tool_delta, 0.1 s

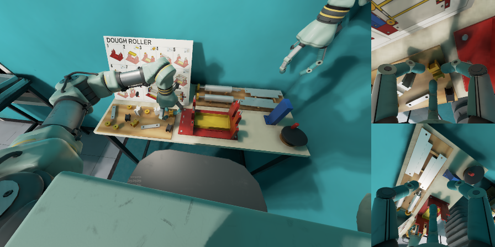R 418 279 458, 0 100 0, -12 0 -99, 66, tips 0 -41 146, 35 21 147, -35 20 147. L -82 493 396, 0 100 0, 100 0 4, 35, tips 0 26 133, 22 -13 133, -22 -13 133. Base. Camera 510, 0 83 56, 100 0 0

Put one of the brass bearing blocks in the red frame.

R500500500t500500500i500500500m500500500 L500500500500500500492t500496500i496503500m504503500 B500500500
